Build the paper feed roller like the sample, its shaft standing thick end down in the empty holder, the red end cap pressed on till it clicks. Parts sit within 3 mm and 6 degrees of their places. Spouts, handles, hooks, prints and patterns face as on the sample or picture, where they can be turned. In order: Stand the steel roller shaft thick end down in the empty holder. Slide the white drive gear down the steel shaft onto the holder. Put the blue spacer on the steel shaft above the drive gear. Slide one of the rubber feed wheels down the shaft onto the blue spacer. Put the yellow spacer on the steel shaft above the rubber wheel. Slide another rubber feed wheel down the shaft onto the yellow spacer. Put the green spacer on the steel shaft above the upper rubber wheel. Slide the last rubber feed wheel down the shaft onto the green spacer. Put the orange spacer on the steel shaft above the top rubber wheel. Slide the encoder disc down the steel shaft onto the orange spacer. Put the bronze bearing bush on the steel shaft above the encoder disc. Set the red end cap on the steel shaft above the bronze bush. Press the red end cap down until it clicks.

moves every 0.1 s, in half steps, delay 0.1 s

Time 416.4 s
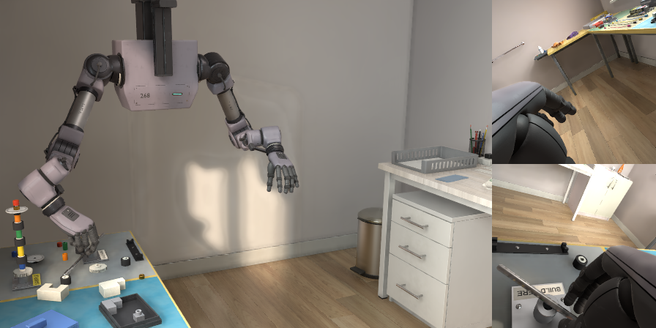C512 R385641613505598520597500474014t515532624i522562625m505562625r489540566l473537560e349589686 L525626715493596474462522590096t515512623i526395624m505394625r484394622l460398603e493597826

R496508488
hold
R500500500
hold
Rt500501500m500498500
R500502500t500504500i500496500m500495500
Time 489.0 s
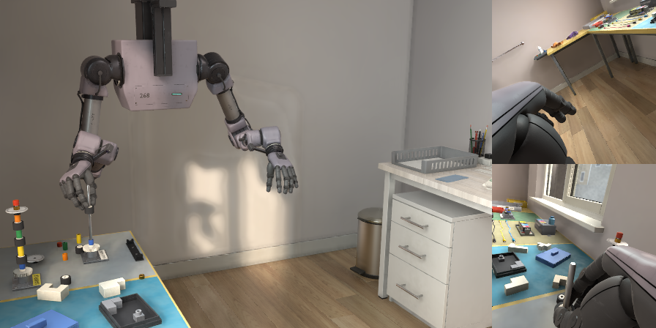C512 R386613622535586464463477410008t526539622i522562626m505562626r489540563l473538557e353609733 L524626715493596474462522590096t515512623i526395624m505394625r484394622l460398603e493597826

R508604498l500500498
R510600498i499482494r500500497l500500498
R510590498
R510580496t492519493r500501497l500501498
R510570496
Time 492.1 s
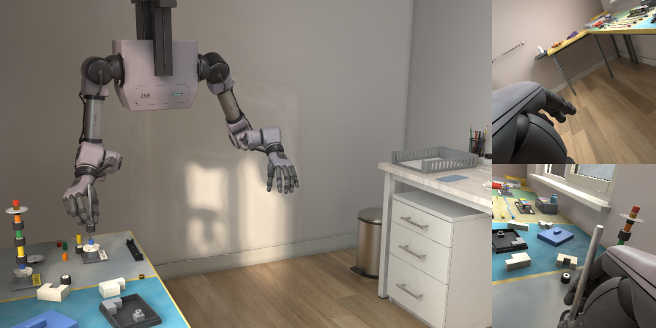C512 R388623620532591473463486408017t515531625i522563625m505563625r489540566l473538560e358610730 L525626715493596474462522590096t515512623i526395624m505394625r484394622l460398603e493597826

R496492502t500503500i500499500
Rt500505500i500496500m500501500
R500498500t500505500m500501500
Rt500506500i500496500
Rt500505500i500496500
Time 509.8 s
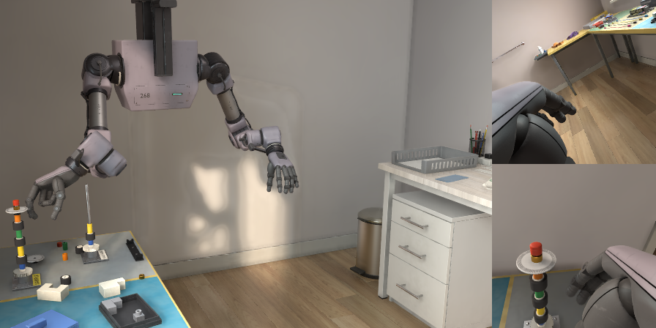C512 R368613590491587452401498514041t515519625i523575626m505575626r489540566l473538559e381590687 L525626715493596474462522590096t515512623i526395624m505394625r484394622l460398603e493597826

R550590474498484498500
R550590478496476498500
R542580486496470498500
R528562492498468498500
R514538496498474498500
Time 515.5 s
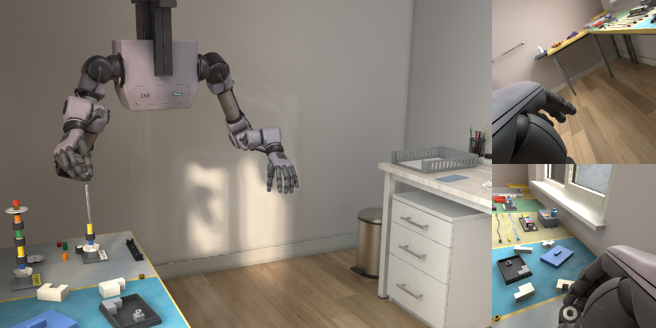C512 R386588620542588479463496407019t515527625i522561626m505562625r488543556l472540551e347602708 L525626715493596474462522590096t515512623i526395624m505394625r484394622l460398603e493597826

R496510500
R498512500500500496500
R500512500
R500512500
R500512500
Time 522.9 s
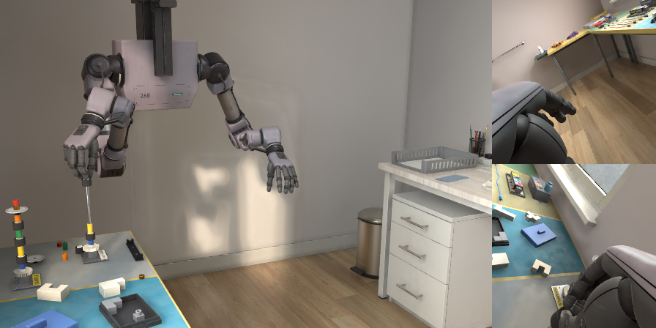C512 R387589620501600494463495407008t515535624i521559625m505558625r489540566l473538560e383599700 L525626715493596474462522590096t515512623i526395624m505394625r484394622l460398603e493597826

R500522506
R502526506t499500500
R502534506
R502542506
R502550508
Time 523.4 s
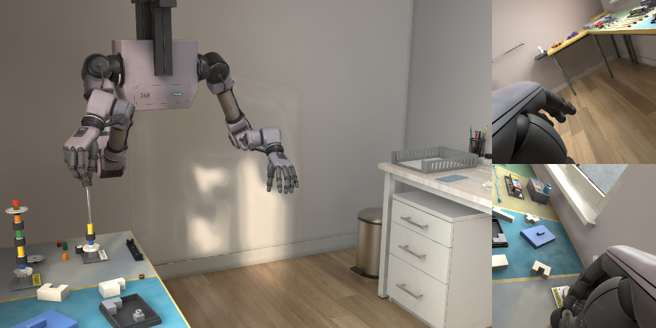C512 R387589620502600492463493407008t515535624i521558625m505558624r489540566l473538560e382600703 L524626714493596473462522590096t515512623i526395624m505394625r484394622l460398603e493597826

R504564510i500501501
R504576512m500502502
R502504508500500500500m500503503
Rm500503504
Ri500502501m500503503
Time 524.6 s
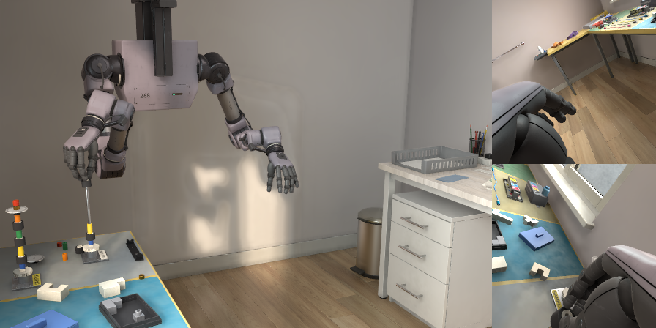C512 R387589620502600490463492408009t515535624i521559625m505559625r489540566l473538560e382600703 L525626715493596474462522590096t515512623i526395624m505394625r484394622l460398603e493597826

R502496500504500502500
R502490500508500502500t500498500i500502500m500502500
R502490500510500504500
R502492498508500504500
R502496500
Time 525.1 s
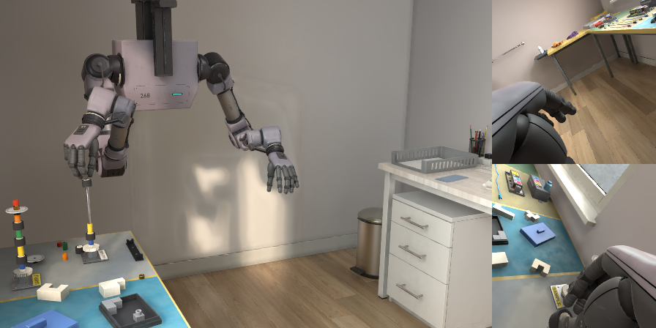C512 R387588620500600496463496407012t515534624i522560625m505561626r489540566l473538560e384599700 L525626715493596474462522590096t515512623i526395624m505394625r484394622l460398603e493597826

hold
hold
hold
R500504500502500502500
R500508500502500504500
R500512500502500504500
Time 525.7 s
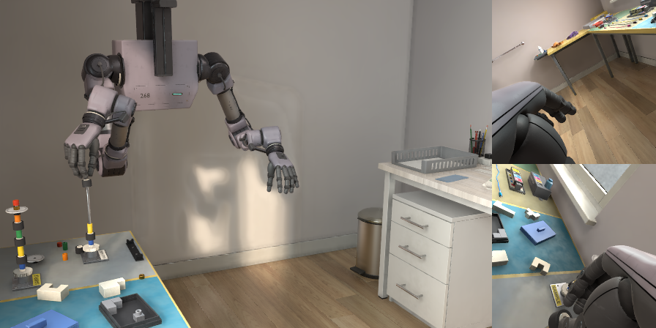C512 R387588620498600498463497407013t515533624i522561625m505561626r489540566l473538560e385598699 L525626715493596474462522590096t515512623i526395624m505394625r484394622l460398603e493597826

R502514502
R502514502500500502500
R500516504
R500520506
R502524506
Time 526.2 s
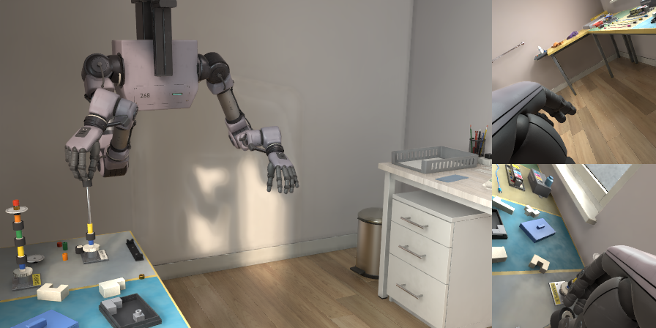C512 R387590620496600497463496407012t515533624i522561625m505559624r489540566l473538560e385599701 L525626715493596474462522590096t515512623i526395624m505394625r484394622l460398603e493597826

R504530506
R504536506504500500500m500502502
R502540506
R504544508t500503500i500499500m500502502l500500499
R504544510t501507498i500497499m500500501r500500498l500500498
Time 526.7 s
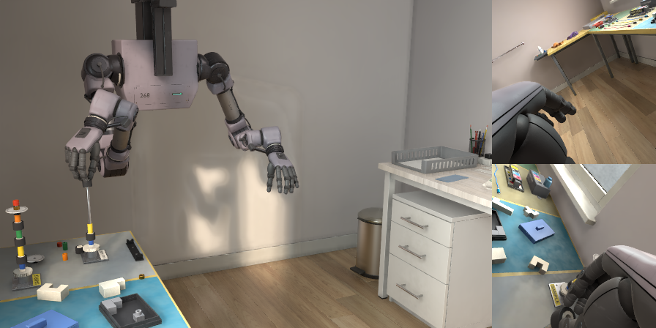C512 R387590620496600496462495407012t515533624i522561625m505559623r489540566l473538560e385599702 L525626714493596473462522590096t515512623i526395624m505394625r484394622l460398603e493597826

Rt501512496i500494498m500497500r500500497l500500497
Rt502515496i499493498m500495500r500500497
Rt502518494i499491497m500493499r500500497l500500498
R502540510t503521492i499489496m500491498r500500497l500500498
R502530506t503519493i499489496m500494499r500500497l500500498
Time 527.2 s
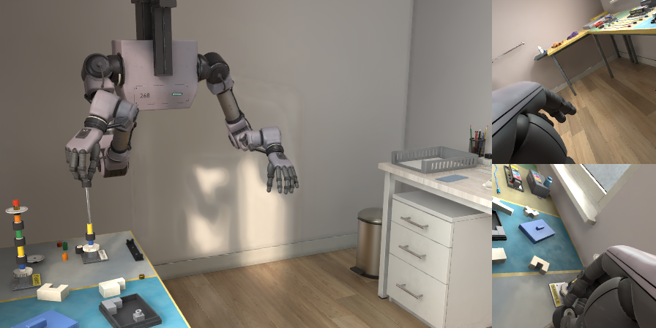C512 R388590620496600496462495408009t514536623i522561625m505559622r489540562l473538556e386599702 L525626714493596473462522590096t515512623i526395624m505394625r484394622l460398603e493597826

R500516504t503517494i499490497r500500497l500500498
R500496502t503516495i499492498m500495500r500501497l500500498
R500476498t502514495i499493498m500497500r500501497l500501498
R500464496t502510497i500496499m500498500l500501498
R500464496t501506498i500497498m500499499r500501498l500501498
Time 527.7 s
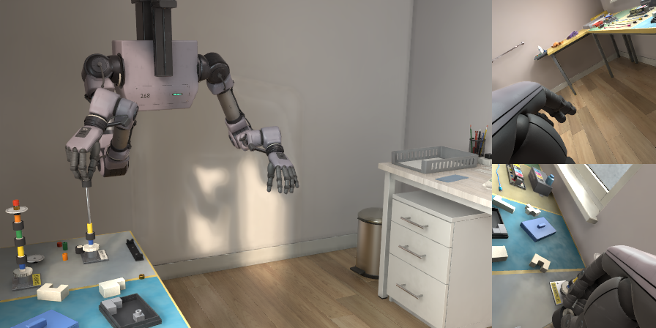C512 R388589620496600499463497407007t514537623i522560625m505559624r488541558l473538554e386598699 L525626715493596474462522590096t515512623i526395624m505394625r484394622l460398603e493598826

R500478500t501503499i500498499m500499500
Rt501501500i500499500m500501501r500501500l500501499
Rt501500500r500500502l500500501
Rr500500503l500500502
Rt500495501i500502500r500497507l501497506
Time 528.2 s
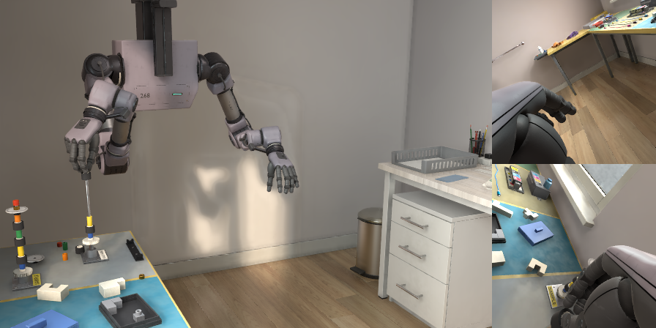C512 R388584619496600498463497407006t515538623i522559625m505560625r488542557l472540552e387595696 L525626715493596474462522590096t515512623i526395624m505394625r484394622l460398603e493597826

R500502500r500497507l501498506
Rt500496501r500499506l500499505
hold
Rr500501502
hold
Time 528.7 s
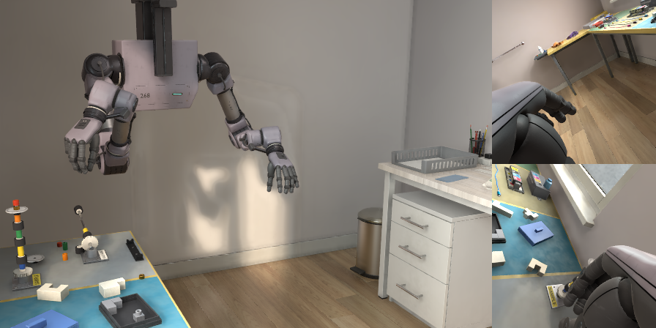C512 R388584619496600498463497407012t515533624i522561625m505560625r489540565l473537559e387595696 L525626715493596474462522590096t515512623i526395624m505394625r484394622l460398603e493597826

hold
hold
hold
hold
Rt507503500i501508502m500503501
Rt531516495i503529501m500516505r500499510l500500503
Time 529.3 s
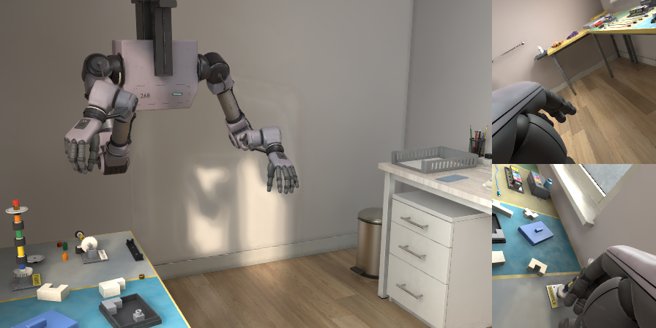C512 R388584619496600498463497407013t515533624i522561625m505560625r489540566l473538559e387595696 L525626715493596474462522590096t515512623i526395624m505394625r484394622l460398603e493597826

Rt546533482i506557491m500548504r500512538l500503521
Rt541548466i507566476m500574488r496557552l494532543
Rt514553458i505548475m500567478r492598524l486570533
Rt493540467m500540478r492585497l484576506
Ri501508492m500515488l489552483
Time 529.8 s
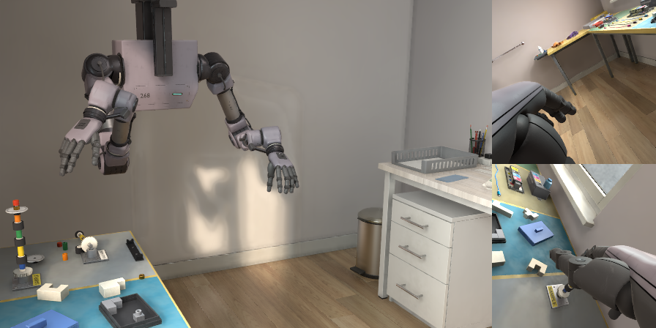C512 R388584619496600498463497407033t568590585i529636605m505640615r483615618l464586605e387595696 L525626715493596474462522590096t515512623i526395624m505394625r484394622l460398603e493597826

Rt493507495i501506494m500509491
Rt496503498r499508492l498507493
R500500498498500500500m500504495
R500500496494498502500l500502498
R500504490486494506500
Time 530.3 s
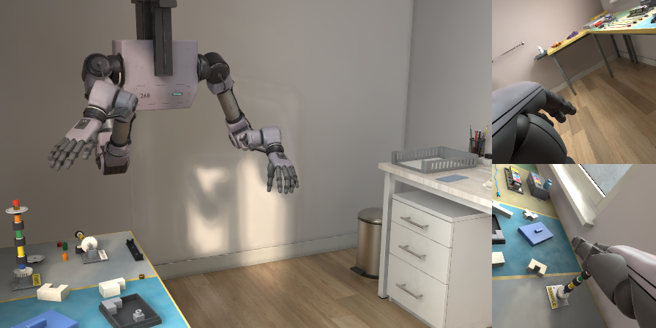C512 R388584619496600497463496407029t556604574i530644597m505653602r480644599l456621586e387595696 L525626715493596474462522590096t515512623i526395624m505394625r484394622l460398603e493597826

R500510484478492508500
R502520476470490508500
R506528472468488508500
R510540470468488508500
R512552470470488506500
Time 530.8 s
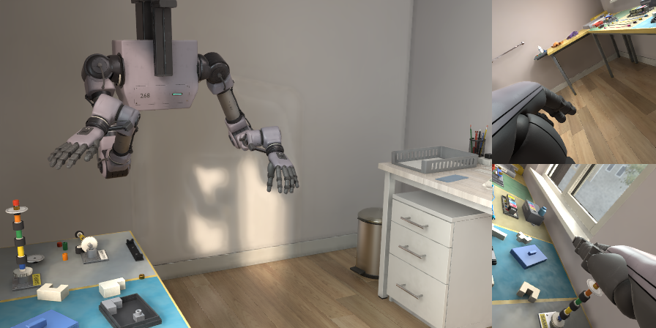C512 R388588612490596474472472408029t555604574i530644597m505653602r480644598l456622585e386601705 L525626715493596474462522590096t515512623i526395624m505394625r484394622l460398603e493597826

R512564472474490504500
R510568478478492504500
R506568484484494502500
R504564490
R502550496496500500500
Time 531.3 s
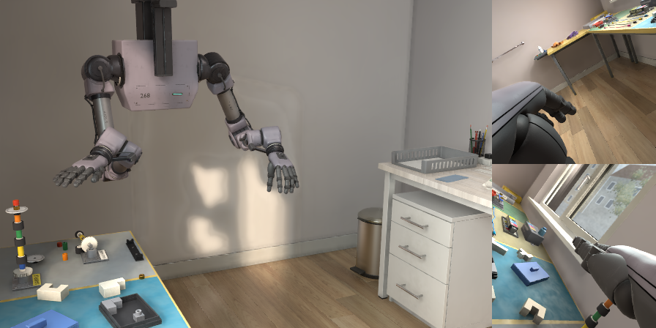C512 R391605606489589455480454413029t555604574i530644597m505653602r480644598l456622585e380607718 L525626715493596474462522590096t515512623i526395624m505394625r484394622l460398603e493597826

R500532498498500500500
R500522502
R500518502
R500516502
R498518504
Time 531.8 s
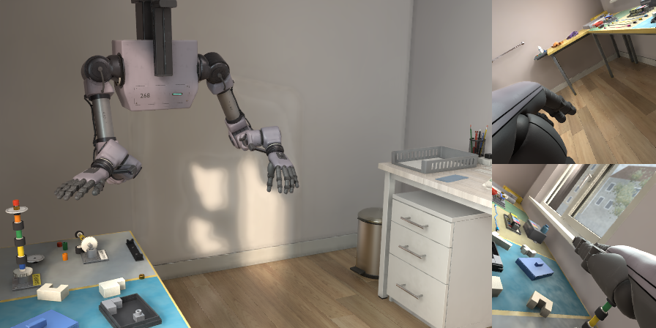C512 R391612606489588454480453414029t555604574i530644597m505653602r480644598l456622585e377608722 L525626715493596474462522590096t515512623i526395624m505394625r484394622l460398603e493597826

R496516506
R496516508
R496512508
R494512508
R494512510
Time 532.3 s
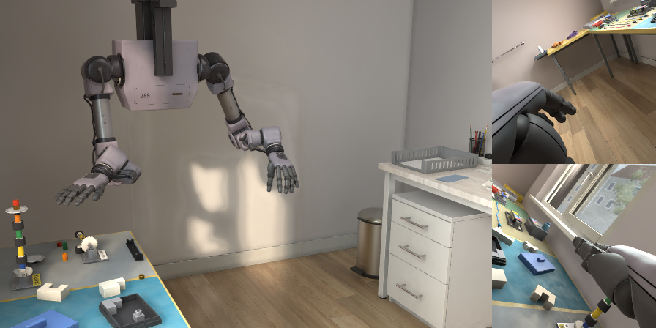C512 R390616607489588454480453414029t555604574i530644597m505653602r480644598l456622585e376609724 L525626715493596474462522590096t515512623i526395624m505394625r484394622l460398603e493597826

R494512510
R496506506
R498502502
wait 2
Rt501499500
Rt513489506i499494507m500497504r500497503
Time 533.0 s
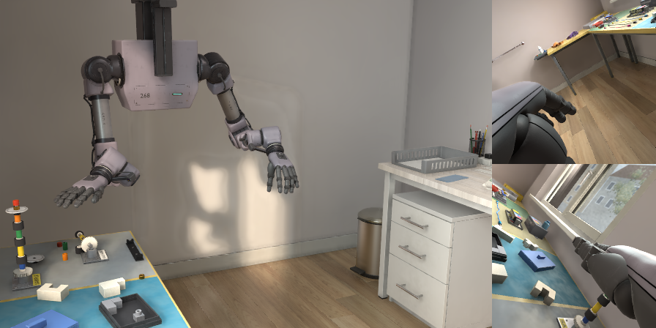C512 R389618609489588454480453414029t555604574i530644597m505653602r480644598l456622585e374609726 L525626715493596474462522590096t515512623i526395624m505394625r484394622l460398603e493597826

Rt523463524i498485515m500484514r503473518l503488510
Rt511434541i496470523m500473519r507422515l510452519
Rt473413544i497470520m500462518r508403477l516423495
Rt441420528m500472511r505430450l513433466
Rt452450510i499489505m500481504l506465458
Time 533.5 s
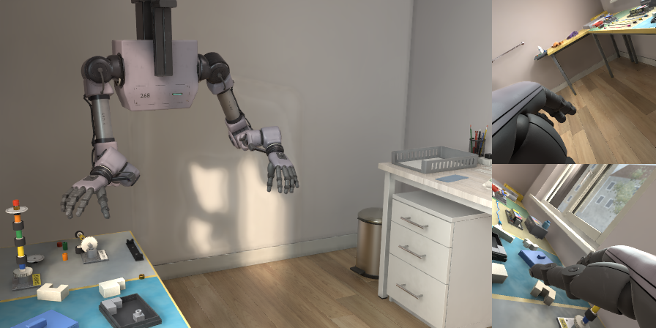C512 R389618609489588455480453414064t569541614i527616620m505625621r487566612l467572602e374609726 L525626715493596474462522590096t515512623i526395624m505394625r484394622l460398603e493597826

Rt470474498r500497481
Rt488489497r500500494
R500502500500498500500t494497499i500497501m500497500l500500497
R498502504502494500500m500497500
R496504510502488502500t499502500
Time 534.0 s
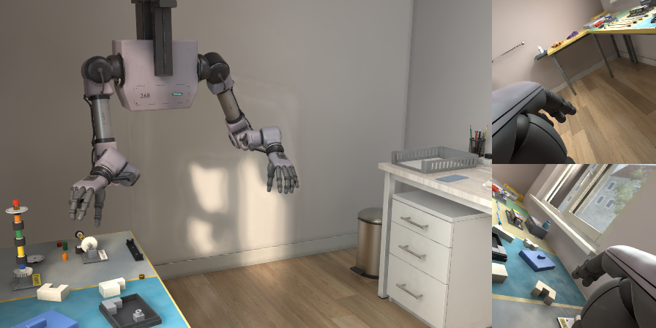C512 R389618609490588454481453414096t516489623i526605625m505606625r489540566l473537560e374609726 L525626715493596474462522590096t515512623i526395624m505394625r484394622l460398603e493597826

R492506514504478504500t499504501i500497500m500496500
R492508518508470504500t499507502i500495501m500496500
R490508520508466506500t500501500i500499500m500499500
R492508520508464506500t500504500i500498500m500498500
R492508518508464506500i500496499m500495500
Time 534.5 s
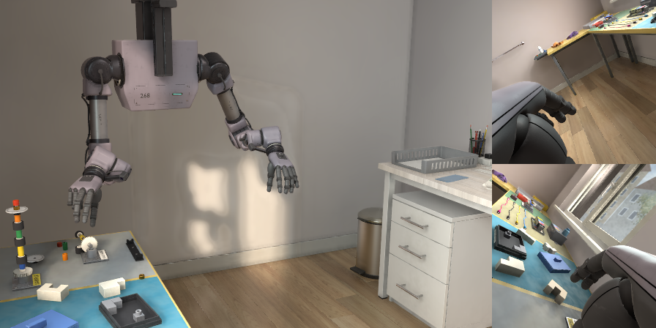C512 R387620614496591458504458409091t515494625i525600626m505601625r489540566l473537559e363610730 L525626715493596474462522590096t515512623i526395624m505394625r484394622l460398603e493597826

R494504516506464506500t500504500i500496500
R494502514506464506500t500504500i500495500m500495500
R494504514506464508500t500504500i499494500m500495500
R494504514506464508500t500504500m500495500
R494504514506464506500t500504500i500495500m500495500
